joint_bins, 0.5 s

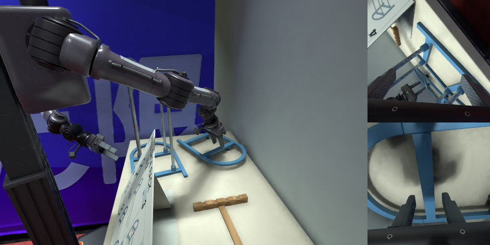R joints 61 17 -82 49 -49 -26 105, 651 -131 66, 35 2 -94, -4 100 0, 44. L joints -40 46 -55 119 25 2 55, 184 26 100, 62 -61 -48, 13 69 -71, 110. Torso joints 805. Base. Camera 47 -797 579, 48 78 -40, 84 -54 -5

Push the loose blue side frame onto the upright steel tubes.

121 105 125 83 146 142 109 103 128 128 128 128 128 128 128 255 128 128 128 128
